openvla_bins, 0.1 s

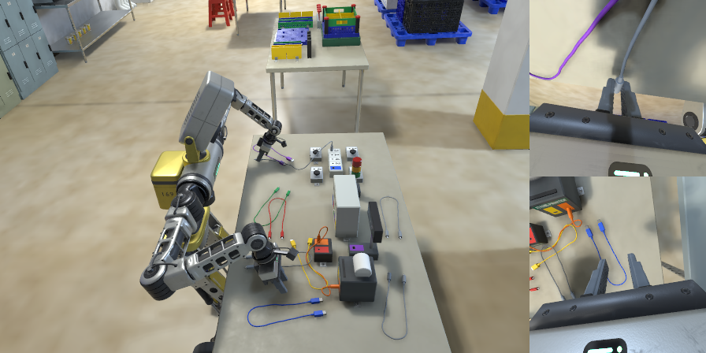R 54 319 1182, 39 75 53, -7 60 -80, 34. L -30 -96 2084, -40 69 61, -16 60 -79, 13. Base. Camera 1208, -7 -80 -60

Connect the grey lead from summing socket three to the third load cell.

128 128 128 128 128 128 78 139 117 122 120 139 117 0 128 128 128
